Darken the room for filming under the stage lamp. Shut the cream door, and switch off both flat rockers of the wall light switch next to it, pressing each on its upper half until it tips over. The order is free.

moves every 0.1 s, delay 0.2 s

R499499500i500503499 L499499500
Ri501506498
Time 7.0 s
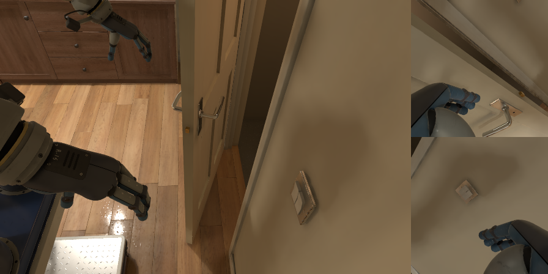C547 R467577296500600500600500506081t513490603i518589604m503590605r489590602e360529297 L450597416500600500400500495080t513510603i518411604m503411605r489410602e374526359

Ri502505498
Ri502505498
Ri502505498
Ri501505497
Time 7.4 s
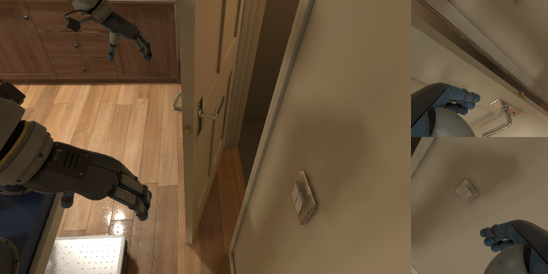C547 R467577296500600500600500506081t513490603i519593603m503590605r489590602e360529297 L450597416500600500400500495080t513510603i518411604m503411605r489410602e374526359

Ri501505497
Ri500505497
hold
Ri500505497
Ri501505497
hold
Ri501505497
Ri500505497
Ri500505497
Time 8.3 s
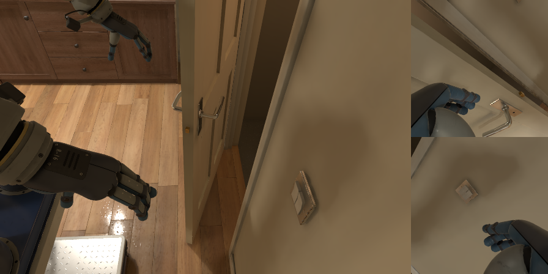C547 R467577296500600500600500506081t513490603i521600599m503590605r489590602e360529297 L450597416500600500400500495080t513510603i518411604m503411605r489410602e374526359

Ri500505497
R497499500i500504497
Ri500504497
Ri501504497
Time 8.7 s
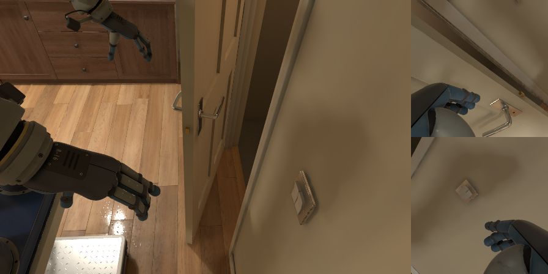C547 R467577296500600500600500506081t513489603i521606596m503590605r489590602e360529297 L450597416500600500400500495080t513510603i518411604m503411605r489410602e374526359

Ri501504496
Ri501504496
R500500500i500504496 L502499500
R502503502 L512499504500500498500
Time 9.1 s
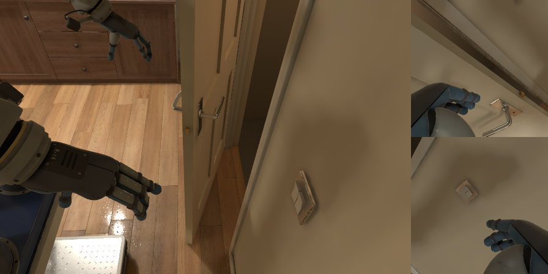C547 R467577296500600500600500506081t513489603i521609593m503590605r489590602e360529297 L450597416500600500400500494080t513510603i518411604m503411605r489410602e374526359

R505508504 L525499507500500497500
R509513507i500504496 L536500510500500495500
R513517510 L540500509500500494500
R517522513i501504496 L536501503500500493500
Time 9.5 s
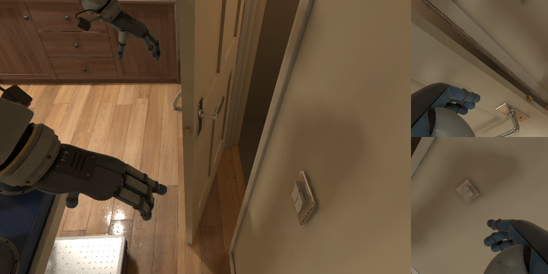C547 R469580298500600500600500506081t513489603i521610592m503590605r489590602e361529297 L458597419503600500400503494080t513510603i518411604m503411605r489410602e377526362

R520525514i501504496 L531502496501500493500
R521526514i501504496 L528502492501500493500
R521526515i500504496 L528502491500500493500
R522525515i500504496 L533503488500500493500
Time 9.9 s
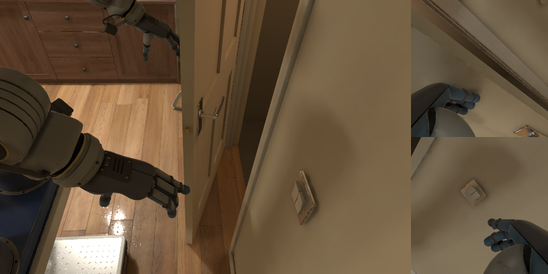C547 R477590304500600500600500506081t513489603i522612591m503590605r489590602e370527297 L474598420512599501401512494080t513510603i517412605m503411605r489410602e386527368

R523525515i500504496 L538502488500500493500i501495498m500497499
R523525514 L542502488500500493500m500497499
R524525514i501504496 L545502489500500493500i501496499m500499500
R525523514i501504496 L546502490501501493500i501496499
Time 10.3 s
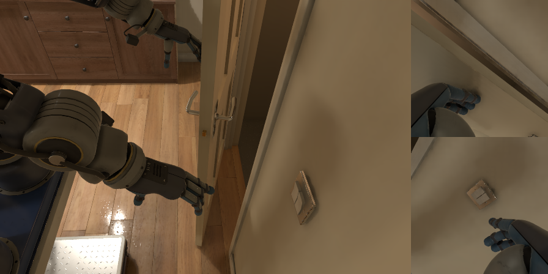C547 R487601311500600500600500506081t513489603i521613589m503590605r489590602e384526296 L489599416522597501403522494080t513510603i518413605m503411605r489410602e392528371

R525522513 L547502491501501493500
R526522513i500504496 L547501492500500494500
R527521512i500504496 L546500494500500496500i500498499
R529519511i500504496 L545499496i499500500
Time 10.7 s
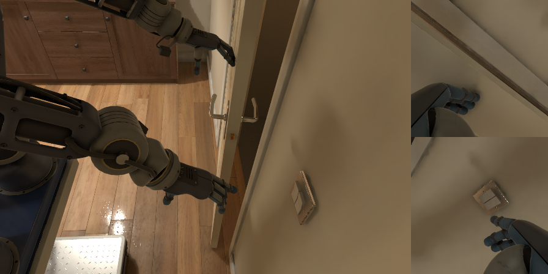C547 R498612317500600500600500506081t513489603i522616586m503590605r489590602e400528295 L511600412532595502405532495080t513510603i518410604m503410605r489410602e404531377

R530516510i500503496 L542499497i499501500
R527512507i500503496 L535499498i500501500
R523507504i500501499 L529498499
R517503502 L522498500
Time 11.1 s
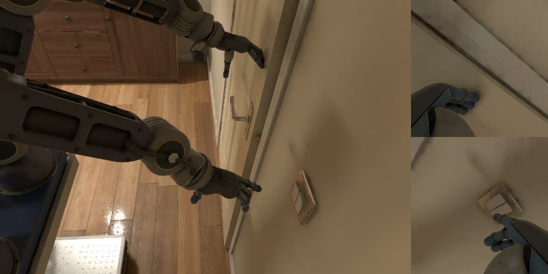C547 R511620322499600500600501506081t513489603i522620582m503590605r489590602e416532297 L530601411533594502406533495080t513510603i517411604m503410605r489410602e418537380

R512501501i500499501 L517500499i500498500
R507500500i500500499 L513503499i500492498m500487498r500493498
Ri500500499 Li499489497m500483497r499490497
Ri501500500 Li499488496m500481497r499489497
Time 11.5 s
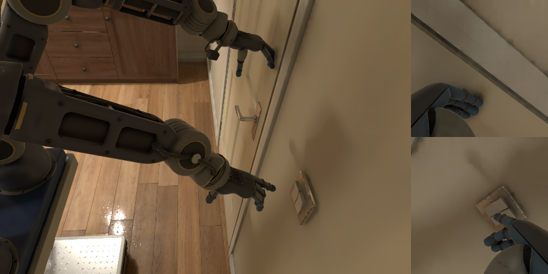C547 R518622323500600500600500506081t513489603i522621581m503590605r489590602e424536298 L537599412535594503407535495076t513510603i518420607m504424607r490418604e425541381

Ri500500501 Li500492497m500485497r500494499
R499499500 Li500491496m500485496r500494499
Li500491496m500485496
R509500501i500500499 L497499499i500491496m500485495r499494498
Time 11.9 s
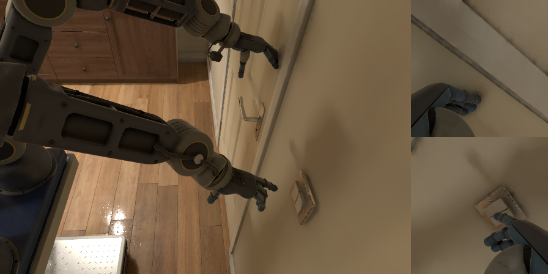C547 R518622323500600500600500506081t513489603i523621581m503590605r489590602e424536298 L539600412535594502406535495080t513511603i518414605m503415607r490412603e427542381

R525501502 L491499499i500491496m500485495
R530502501i500502498 L480498499m500487496
R525500500i500503496 L469498499500500500500i500499500r500501500
R508499497 L463498500i500502501m500504502r500503501
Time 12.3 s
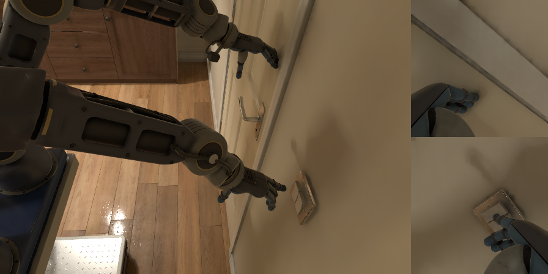C547 R526622324500600500600500506081t513489603i522620583m503590605r489590602e428539298 L536601411534594502406534495080t513511603i518408603m503404603r489406601e426542381

R489499493i501503495 L463499499m500510503r501504501
R485499487 L464499499i500502501m500510503
R494499483i501502497 L464499499
R506499485 L468500499
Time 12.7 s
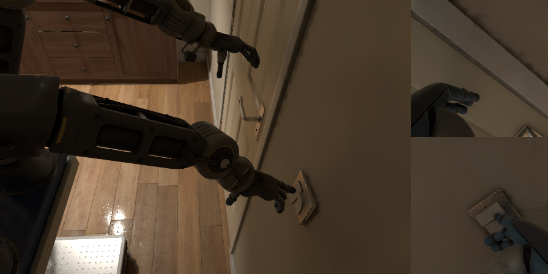C547 R527622322500600500600500506081t513489603i523622580m503590605r489590602e432541297 L522600411535594502406535495080t513511603i518410604m503406604r489409602e414535381

R514499493i500502498 L475500499m500501500
R505499499 L485500499
R486500500i500502497
R469499499i500501499
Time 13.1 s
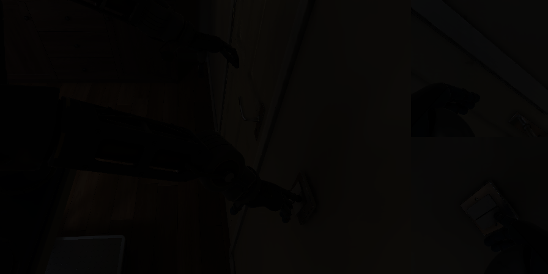C547 R530622318500600500600500506081t513489603i523622581m503590605r489590602e433541294 L510600410534594502406535495080t513510603i518410604m503410605r490410602e404531378

R456498499i500498502
R453499499i499497503
R457500499
R470499499i500499501
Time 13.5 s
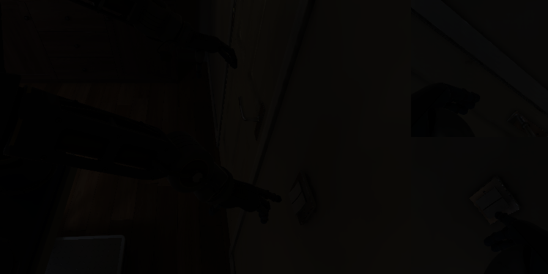C547 R516622317500600500600500506081t513489603i523622580m503590605r489590602e424536295 L509601410534594502406534495080t513510603i518410604m503410605r490410602e403531378

R486499500
hold
hold
hold
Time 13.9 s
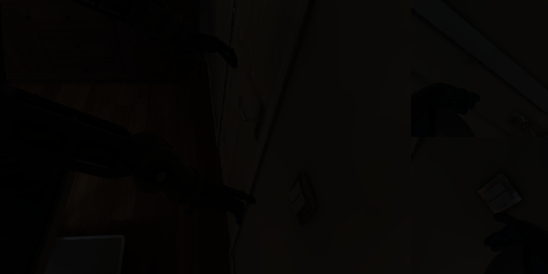C547 R506622316500600500600500506081t513489603i523620581m503590605r489590602e414532296 L509601410534594502406534495080t513510603i518410604m503410605r490410602e403531378

hold
L498498500
L497498500
L497498500
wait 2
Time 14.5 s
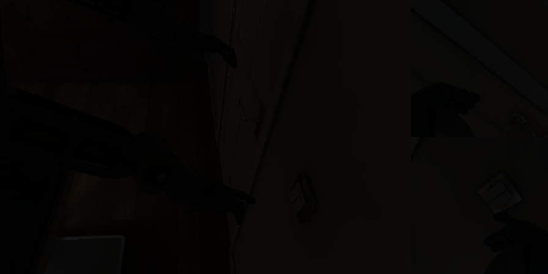C547 R506622316500600500600500506081t513489603i523620581m503590605r489590602e414532296 L509600410534594502406534495080t513510603i518410604m503410605r490410602e403531377

hold
hold
hold
hold
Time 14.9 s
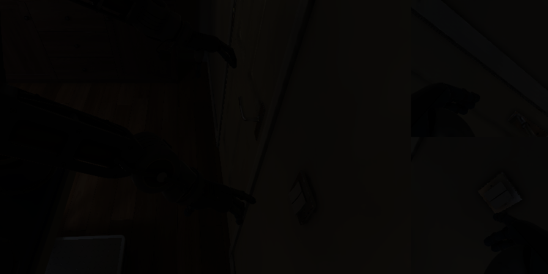C547 R506622316500600500600500506081t513489603i523620581m503590605r489590602e414532296 L509600410534594502406534495080t513510603i518410604m503410605r490410602e403531377

hold
hold
hold
hold
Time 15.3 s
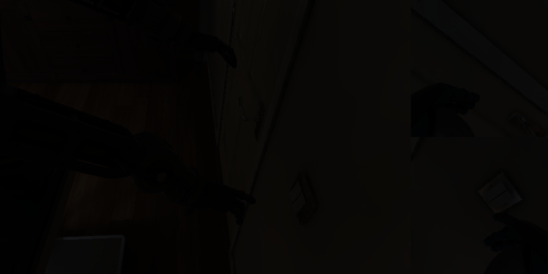C547 R506622316500600500600500506081t513489603i523620581m503590605r489590602e414532296 L509600410534594502406534495080t513510603i518410604m503410605r490410602e403531377

done
